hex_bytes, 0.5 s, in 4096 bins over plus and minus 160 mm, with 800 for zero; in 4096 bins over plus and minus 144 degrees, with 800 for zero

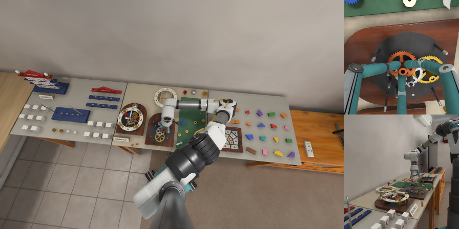R -55 1147 361, -9 100 -1, -66 -7 -75, 8, tips 0 -8 199, 9 6 199, -11 7 199. Base. Head -39 67. Camera 1228, 0 92 39, 100 0 0

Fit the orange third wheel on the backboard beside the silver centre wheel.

8107EE8F3800800800F98800800800800800800800800800800800800800800
